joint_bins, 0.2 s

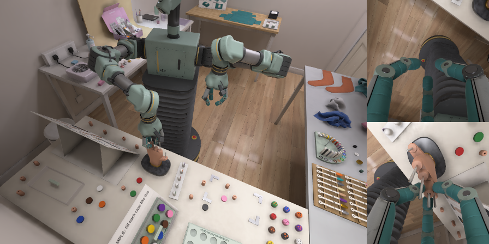R joints 108 4 -109 70 -95 95 -72, 554 17 191, 0 1 -100, 25 -97 -1, 16, tips 0 -14 147, 15 9 146, -14 8 147. L joints 116 52 -83 118 -112 135 -25, 375 251 324, -1 0 -100, 70 -71 -1, 28, tips 0 22 147, 19 -11 147, -19 -11 147. Torso joints 314. Base. Camera 1009 195 844, -68 -7 -73, -16 99 6

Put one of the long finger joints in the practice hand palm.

128 128 128 128 128 128 128 38 128 126 128 129 129 128 126 129 128 128 128 128 128 128 128 128 50 128 128 128 128 128 128 128 128 128 128 128 128 128
